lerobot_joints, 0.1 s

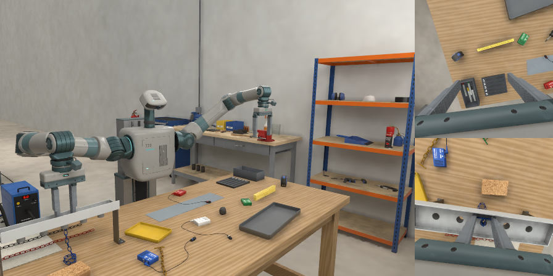R joints 134 74 -126 85 -79 98 5, 524 -628 171, 0 0 -100, 6 -100 0, 39. L joints -4 122 18 93 124 -100 12, 447 552 343, 0 0 -100, 0 -100 0, 128. Torso joints 627. Base. Camera 1555 -935 600, -72 67 -15, 68 73 1
{"right_j1.pos": 134.4, "right_j2.pos": 74.0, "right_j3.pos": -126.1, "right_j4.pos": 85.2, "right_j5.pos": -79.5, "right_j6.pos": 97.6, "right_j7.pos": 4.9, "right_grip.pos": 31, "left_j1.pos": -3.8, "left_j2.pos": 122.3, "left_j3.pos": 18.0, "left_j4.pos": 93.1, "left_j5.pos": 123.5, "left_j6.pos": -99.7, "left_j7.pos": 12.3, "left_grip.pos": 100, "t1.pos": 627.4, "forward.pos": 0.0, "left.pos": 0.0, "turn_left.pos": 0.0}

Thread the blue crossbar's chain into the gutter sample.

{"right_j1.pos": 134.3, "right_j2.pos": 74.1, "right_j3.pos": -126.1, "right_j4.pos": 85.3, "right_j5.pos": -79.5, "right_j6.pos": 97.4, "right_j7.pos": 5.0, "right_grip.pos": 26, "left_j1.pos": -3.8, "left_j2.pos": 122.3, "left_j3.pos": 18.0, "left_j4.pos": 93.1, "left_j5.pos": 123.5, "left_j6.pos": -99.7, "left_j7.pos": 12.3, "left_grip.pos": 100, "t1.pos": 627.4, "forward.pos": 0.0, "left.pos": 0.0, "turn_left.pos": 0.0}
